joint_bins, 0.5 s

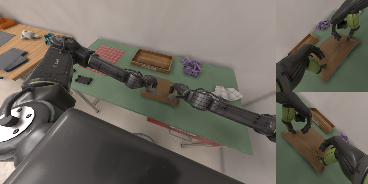R joints 69 44 -94 124 26 -60 76, 439 -61 927, 9 15 -98, 93 35 14, 23, tips 15 28 125, 23 66 125, 6 65 126, -10 40 66, -22 39 60. L joints 85 42 -113 125 24 -55 91, 434 69 925, 9 -14 -99, -93 33 -13, 22, tips 15 -28 124, 23 -65 125, 6 -65 125, -10 -40 66, -21 -39 59. Torso joints 475. Base. Head 22 58. Camera 88 26 1429, 49 20 -85, 38 -93 0

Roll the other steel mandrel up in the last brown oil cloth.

116 135 115 157 71 108 137 60 128 128 128 128 128 128 128 128 128 128 128 128 128 128 128 112 134 122 155 73 98 132 59 128 128 128 128 128 128 128 128 128 128 128 128 128 128 128 128 128 128 128 128 128
